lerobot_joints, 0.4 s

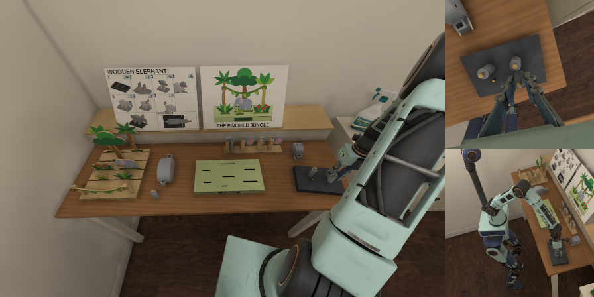R joints 20 43 -10 102 12 36 -45, 473 -233 91, 0 0 -100, 14 -99 0, 22. Torso joints 416. Base. Camera -6 153 746, 61 15 -78, 24 -97 0
{"j1.pos": 20.2, "j2.pos": 42.6, "j3.pos": -10.0, "j4.pos": 102.0, "j5.pos": 11.9, "j6.pos": 36.3, "j7.pos": -45.4, "grip.pos": 16, "t1.pos": 416.0, "forward.pos": 0.0, "left.pos": 0.0, "turn_left.pos": 0.0}

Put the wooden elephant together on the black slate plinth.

{"j1.pos": 20.4, "j2.pos": 43.8, "j3.pos": -9.6, "j4.pos": 102.0, "j5.pos": 12.1, "j6.pos": 35.1, "j7.pos": -45.5, "grip.pos": 7, "t1.pos": 416.0, "forward.pos": 0.0, "left.pos": 0.0, "turn_left.pos": 0.0}
